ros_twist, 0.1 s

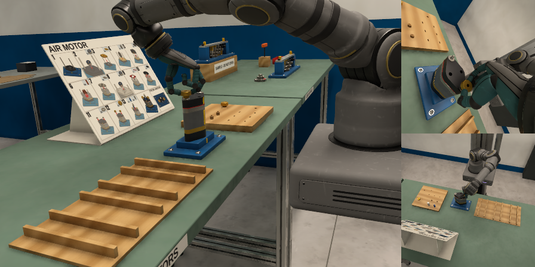R 451 10 134, -1 -1 -100, -85 -53 1, 11, tips 14 22 91, 16 55 92, 6 37 53. Base. Camera 50 783 306, 41 -86 -29, -91 -42 -5

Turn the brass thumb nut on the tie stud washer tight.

twist: {linear: {x: 0.001, y: -0.009, z: 0.005}, angular: {x: 0.05, y: 0.00, z: 1.26}}
gripper: {position: 0.013}
thumb: {thumb_x: 0.000, thumb_y: 0.000, thumb_z: 0.000}
index: {index_x: 0.000, index_y: 0.000, index_z: 0.000}
middle: {middle_x: 0.000, middle_y: 0.000, middle_z: 0.000}
cmd_vel: {linear: {x: 0.000, y: 0.000}, angular: {z: 0.00}}
